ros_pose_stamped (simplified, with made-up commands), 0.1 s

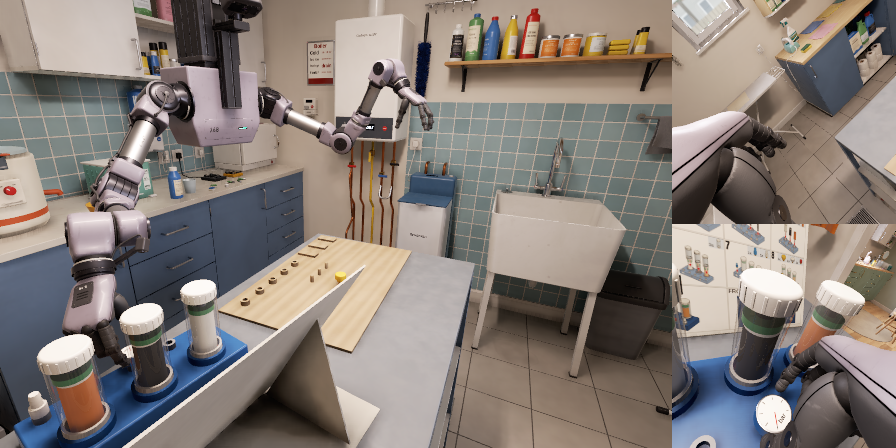R 568 -612 82, 16 21 -96, 72 -69 -3, 28, tips 15 16 124, 23 76 126, 5 44 74, -11 40 66, -27 38 59. L 592 425 424, 0 0 -100, -100 0 0, 96, tips 15 12 123, 26 -105 124, 5 -106 125, -16 -106 122, -40 -102 103. Base. Camera 1161 -788 496, -57 75 -33, 80 60 1
right_pose: {position: {x: 0.5680, y: -0.6125, z: 0.0824}, orientation: {x: -0.911, y: -0.388, z: -0.118, w: 0.066}}
right_gripper: {position: 0.0282}
right_thumb: {thumb_x: 0.0146, thumb_y: 0.0164, thumb_z: 0.1243}
right_index: {index_x: 0.0231, index_y: 0.0756, index_z: 0.1257}
right_middle: {middle_x: 0.0050, middle_y: 0.0436, middle_z: 0.0737}
right_ring: {ring_x: -0.0113, ring_y: 0.0403, ring_z: 0.0656}
right_little: {little_x: -0.0271, little_y: 0.0380, little_z: 0.0590}
left_pose: {position: {x: 0.5923, y: 0.4247, z: 0.4236}, orientation: {x: 0.707, y: -0.707, z: 0.000, w: 0.000}}
left_gripper: {position: 0.0960}
left_thumb: {thumb_x: 0.0150, thumb_y: 0.0120, thumb_z: 0.1231}
left_index: {index_x: 0.0259, index_y: -0.1054, index_z: 0.1244}
left_middle: {middle_x: 0.0050, middle_y: -0.1062, middle_z: 0.1253}
left_ring: {ring_x: -0.0161, ring_y: -0.1063, ring_z: 0.1217}
left_little: {little_x: -0.0397, little_y: -0.1020, little_z: 0.1032}
base: {forward: 0.0000, left: 0.0000, turn_left: 0.000}

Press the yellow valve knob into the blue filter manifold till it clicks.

right_pose: {position: {x: 0.5680, y: -0.6124, z: 0.1136}, orientation: {x: -0.911, y: -0.388, z: -0.118, w: 0.067}}
right_gripper: {position: 0.0281}
right_thumb: {thumb_x: 0.0151, thumb_y: 0.0175, thumb_z: 0.1243}
right_index: {index_x: 0.0226, index_y: 0.0756, index_z: 0.1256}
right_middle: {middle_x: 0.0050, middle_y: 0.0437, middle_z: 0.0738}
right_ring: {ring_x: -0.0115, ring_y: 0.0403, ring_z: 0.0658}
right_little: {little_x: -0.0274, little_y: 0.0379, little_z: 0.0592}
base: {forward: -0.0002, left: -0.0001, turn_left: 0.000}
